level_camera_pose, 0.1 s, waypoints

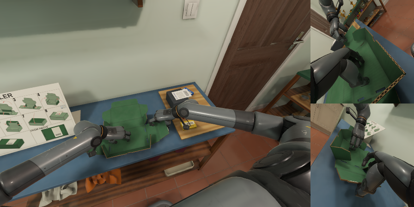R 15 614 405, -24 97 5, -96 -24 13, 29, tips 17 15 108, 27 78 109, 6 44 75, -13 40 67. L -188 648 333, -4 98 19, -95 3 -32, 45, tips 16 -18 123, 27 -83 125, 6 -76 124, -13 -41 62. Base. Camera 1448, 0 73 68, 100 0 0
R504654351476597505404476513029t500500500i500500500m500500500r500500500 L453662333496598519405503468045t500500500i500500500m500500500r500500500 B500500500

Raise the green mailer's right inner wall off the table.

R496646350482598503402482509029i500499500m500501500r500501500 L452665333496598518405503468046t501500500i500500501m500499500r500501501
